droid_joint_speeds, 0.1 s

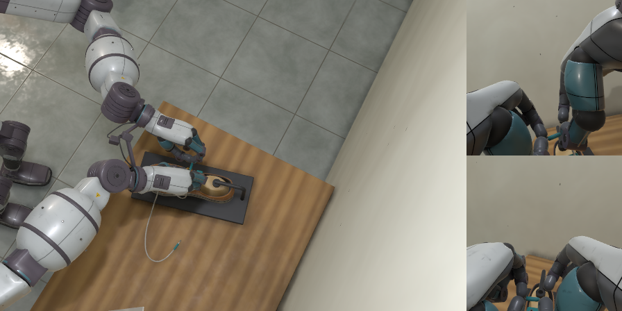R joints 117 47 -102 113 31 -51 110, 801 -60 178, 26 45 -86, 96 -19 19, 3, tips 24 42 133, 27 75 135, 9 54 93. L joints 69 28 -50 114 0 -66 68, 804 -17 168, 52 -29 -81, -85 -6 -52, 0, tips 24 -49 133, 28 -65 135, 9 -56 79. Torso joints 430. Base. Camera 935 -516 1613, -2 35 -94, 98 19 5

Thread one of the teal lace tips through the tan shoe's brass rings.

[-0.02, -0.02, 0.01, 0.00, -0.02, -0.02, 0.02, 0.98, 0.000, 0.000, 0.000, 0.000, 0.000, 0.000, 0.000, 0.000, 0.000, -0.02, 0.05, 0.05, -0.02, 0.18, 0.18, 0.00, 1.00, 0.000, 0.000, 0.000, 0.000, 0.000, 0.000, 0.000, 0.000, 0.000, 0.001, 0.000, 0.000, 0.00]
